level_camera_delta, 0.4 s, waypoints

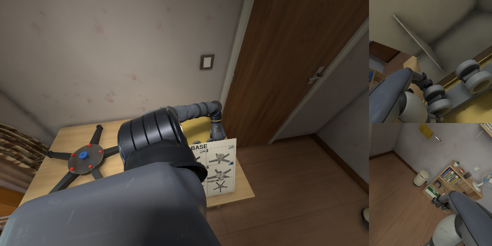R 490 238 -245, 0 100 0, 95 0 32, 96, tips 15 -12 123, 21 106 124, 4 106 125, -13 107 122, -28 104 102. L 173 699 467, 0 100 0, -18 0 98, 44, tips 15 -15 125, 24 -74 126, 6 -73 126, -10 -41 66, -21 -40 59. Base. Head 72 48. Camera 769, 0 74 67, 100 0 0

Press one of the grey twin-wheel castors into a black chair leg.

R500500500 L500492501500500500482t504456485i497522494m499520491r500500495l500500497 B500500500
